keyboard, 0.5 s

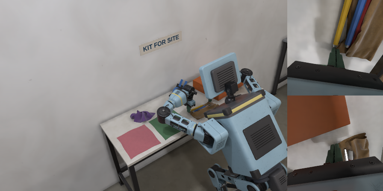R 417 1189 1557, 1 100 -1, 49 -1 -87, 2. L 217 1192 1446, -1 100 0, 47 1 -88, 1. Base. Camera 1213, -7 56 82, 99 13 0

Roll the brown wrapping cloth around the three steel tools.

R> a1 r12 w3 x2 L> a2 r13 w2 x1
